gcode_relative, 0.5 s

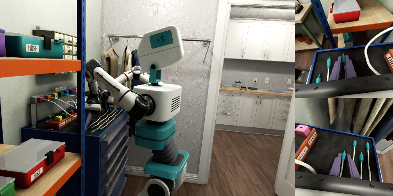R 547 -232 17, 24 -67 -70, -94 -34 0, 19. L 398 225 17, -23 67 -70, 94 33 0, 13. Base. Camera -364 1088 427, 39 -90 -18, -91 -41 6

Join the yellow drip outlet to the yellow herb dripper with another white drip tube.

T1 G91 G1 X-0.1 Y0.4 Z18.0 A0.0 B0.0 C0.0 S0.0
T2 G91 G1 X-1.2 Y-2.1 Z23.1 A-0.2 B-0.2 C0.1 S0.0
